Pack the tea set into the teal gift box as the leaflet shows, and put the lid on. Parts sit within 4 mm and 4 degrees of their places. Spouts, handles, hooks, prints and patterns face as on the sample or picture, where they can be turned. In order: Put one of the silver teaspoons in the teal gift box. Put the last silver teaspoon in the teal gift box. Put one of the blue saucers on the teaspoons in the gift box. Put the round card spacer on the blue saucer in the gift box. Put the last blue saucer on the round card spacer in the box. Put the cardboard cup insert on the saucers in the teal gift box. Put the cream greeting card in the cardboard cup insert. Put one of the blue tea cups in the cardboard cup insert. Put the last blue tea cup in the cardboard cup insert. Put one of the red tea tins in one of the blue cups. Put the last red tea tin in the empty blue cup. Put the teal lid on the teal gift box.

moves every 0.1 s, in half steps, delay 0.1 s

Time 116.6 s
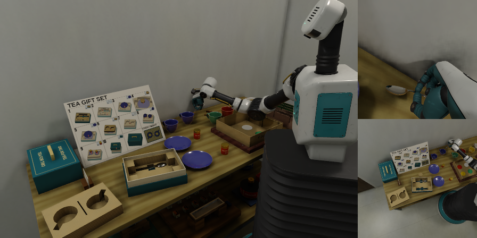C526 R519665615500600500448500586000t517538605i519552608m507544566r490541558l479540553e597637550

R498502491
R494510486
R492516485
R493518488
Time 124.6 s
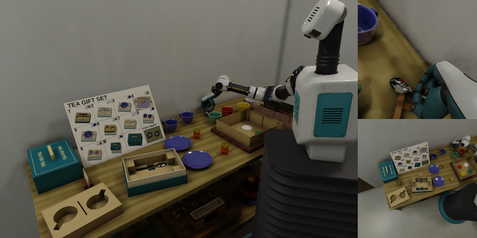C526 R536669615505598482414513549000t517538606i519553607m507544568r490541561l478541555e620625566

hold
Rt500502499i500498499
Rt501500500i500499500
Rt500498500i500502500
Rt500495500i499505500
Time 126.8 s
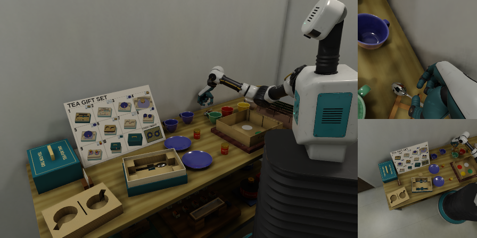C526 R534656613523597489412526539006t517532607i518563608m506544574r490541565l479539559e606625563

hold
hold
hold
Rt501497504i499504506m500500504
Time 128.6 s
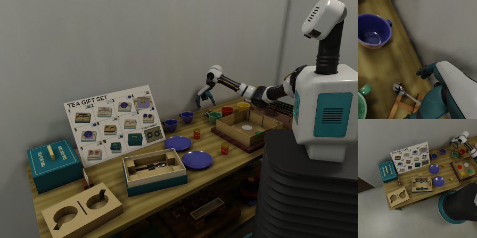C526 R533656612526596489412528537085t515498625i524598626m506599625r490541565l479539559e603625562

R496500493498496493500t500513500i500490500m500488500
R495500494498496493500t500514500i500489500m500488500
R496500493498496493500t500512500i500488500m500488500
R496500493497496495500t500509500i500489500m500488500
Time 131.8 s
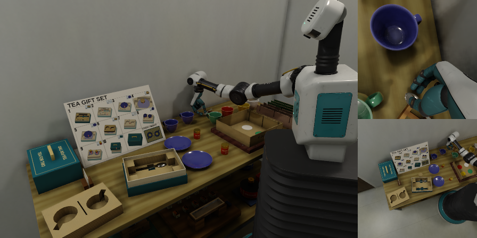C526 R528666606556582488420557517012t515533624i523561626m506561625r490541566l479539560e573614551

hold
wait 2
Rt500505500i500495500m500495500
hold
Rt500505500i500494500m500495500
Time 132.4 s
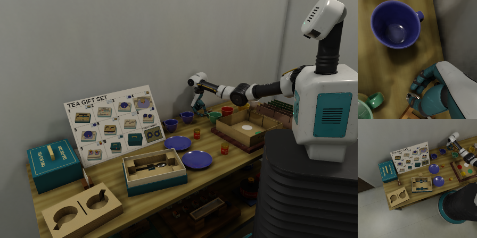C526 R528667606556582488420557517010t515534624i523560626m506560625r490541566l479539560e574616551

Rt500505500i500494500m500495500
Ri500495500m500495500
Rt500503499i500497499m500499499
Rt501510496i499495497m500498497r500500498l500500498
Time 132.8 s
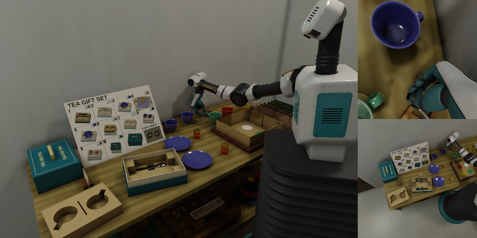C526 R528667606556582488420557517000t515538625i524554626m506553626r490541566l479539560e574616551

Rt502516493i498493496m500495496r500500497
Rt502517493m499494497r500500497l501500497
Ri498492497m499493497r500500497
Rr500500497l501501498
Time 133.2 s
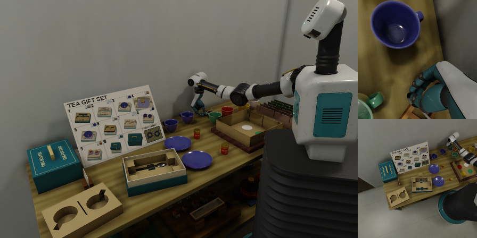C526 R528667606556582488420557517000t515541624i524553625m506553624r490541563l479539557e574616551

Rr500500497l500500498
Rr500500497l500500498
R503494497
R503482497i497491496m500494497r500501497l500501498
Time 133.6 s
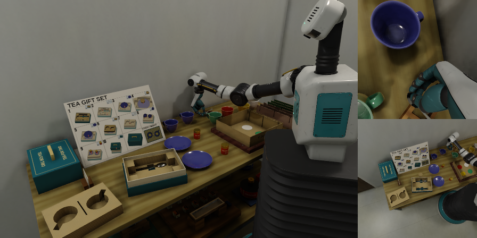C526 R528667606556582488420557517000t515541624i524553625m506553624r490540560l479540554e573616551

R503466497
R503450497
R503440497i498492497r500501498l500501498
R503424497
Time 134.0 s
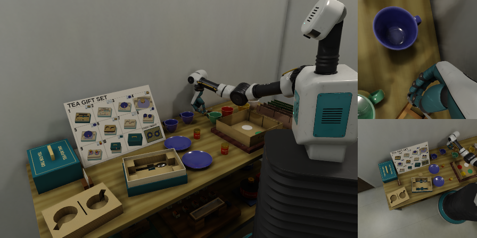C526 R528662606556582488420557517000t515541624i523552625m506553624r490541557l478541553e574615551

R508420500500502500500
R533462514499514502500
R558514529498528506500
R565542533498538506500
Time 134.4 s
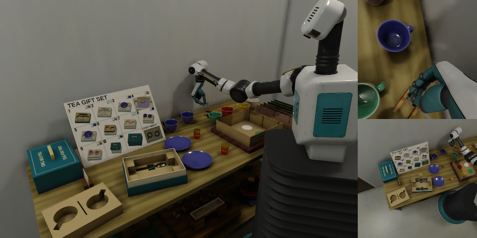C526 R530649607555583486420556519000t515541624i523553625m506553624r490542556l478541551e575613554

R554538530498540506500
R542532520498540506500
R535526516499542504500
R532526513499542504500
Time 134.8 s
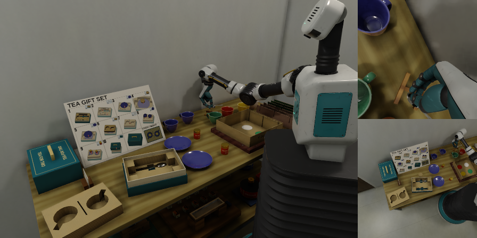C526 R541658613546584471426554540000t515541624i523553625m506553624r490542556l478541551e589619560

R530524513501542504500
R530522513501540502500
R526522512501540502500
R524522509501542502500
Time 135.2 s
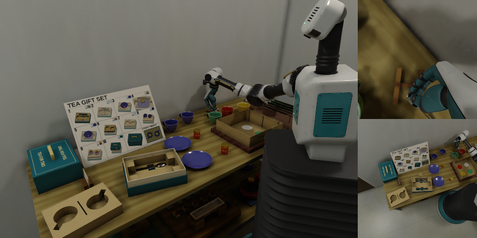C526 R546664616533585459439552560000t515541624i523553625m506553624r490542556l478541551e599622563

R523520509501542502500
R521524506499542502500m499496499r499501500
R520530504499540502500m500500502
R520536502499540502500m500499500
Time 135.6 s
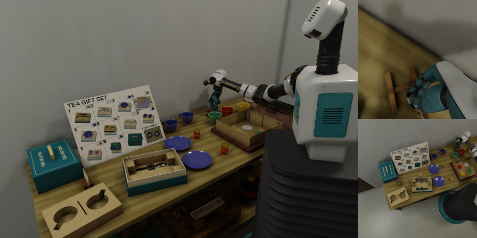C526 R549667618518586453458550576000t516538624i523552625m506548621r490542556l478541551e607623565

R521544500498542501500
R518552497496544499500
R516558496496540499500
R511554491494526498500
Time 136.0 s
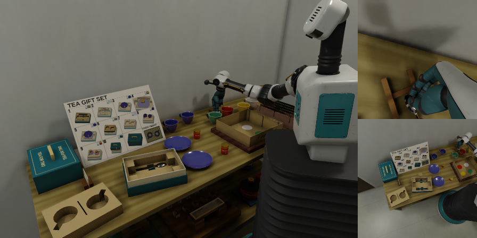C526 R551668620502588452480548586000t517532626i521543621m505541617r489543556l478541551e613623566

R498500501500498500500
Ri502508504m501513510
hold
Rt500518494i500501501m500505504
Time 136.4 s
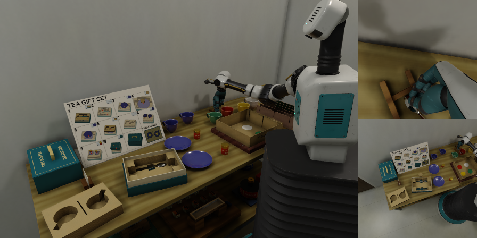C526 R551668621498588452485547587000t517535625i521544621m505541617r489543556l478541551e614623566

Rt500517494m501507505
Rt501516494
R500506494
R500504494t501516493i501500500m500505504
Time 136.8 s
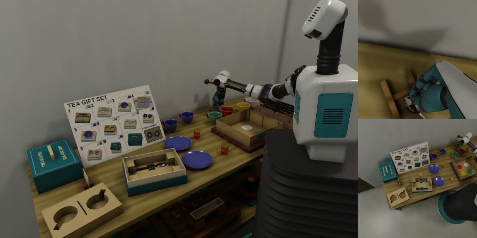C526 R551668621498588453485546587000t515540624i522546623m505542618r489543556l478541551e614623566

R500502494t501515493i501500500
R500502494i501500500
R502500494t500514494
R502498494t500513494i500500499m500505504
R502496494t499508496i500502501m500507505r500501499l500501499
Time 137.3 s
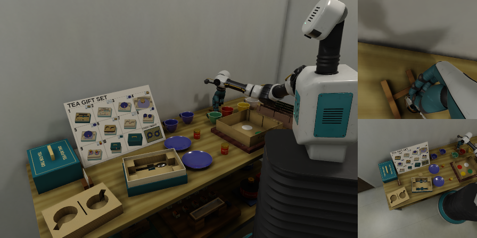C526 R551668621498588452485547587000t516541623i524547623m505542618r489543556l478541551e615623566

R502490494t498499499i501506502m500510506r500501498
R502484494499498498500r500500501l501500501
R501476496t498498500m500508504r500499503l501499503
R500470494r500499504l501498503
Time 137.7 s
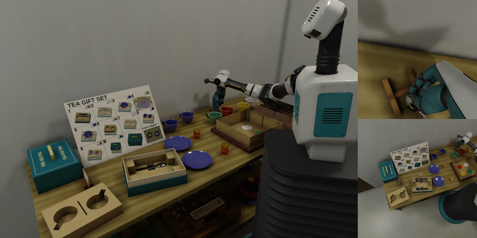C526 R551666621499588452485547587000t515541622i525553625m505549622r490543555l478542550e615622567

R498462491499496498500t499496502i500499501m500500502r500498509l501497508
R497458489499492498500m501498501
R494460484497488495500t500499501i500498500
R495466482498488493500t501502500
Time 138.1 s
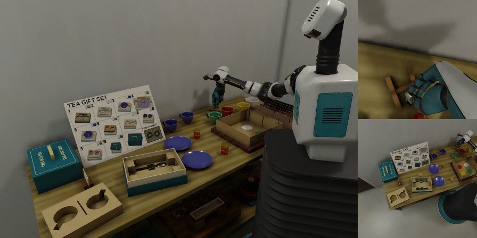C526 R550660620501587451483548586001t513537624i525553626m505552626r490541564l479539558e613620567

R496478484497492495500t501503500i499499499
Rt501503500
Rt501503500
Rt501501500
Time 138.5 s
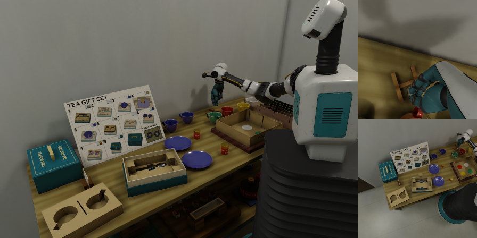C526 R549656617507586450480550584000t514540624i524551625m506551625r490541566l479539559e610620567

Rt501506498i499496499m500496498r500500499l500501499
Rt501504498i500499500
Rt500492502i501514503m499491491
Rt500477504i499534504m498487475
Rt498462502i495543500m499491460r500499501l500500501
Rt501461499i492537496m501502462
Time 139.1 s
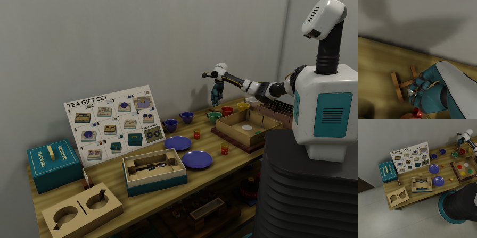C526 R549656617507586450480550584007t515532626i525567629m505541613r490541565l478539558e610620567

Rt501470496m501505480
Rt501483496i496513496m501503494
Rm501502497
hold
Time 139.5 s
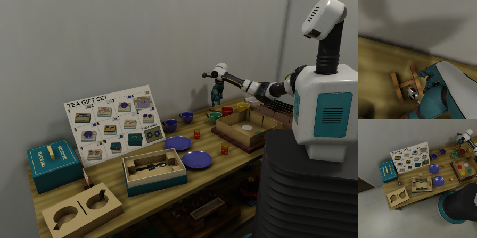C526 R549656617507586450480550584066t515491624i517603625m506542577r490540566l478539559e610620567

Rm500501498
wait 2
R501488498e494492498
R501472498e493478496
R501454496e492462493
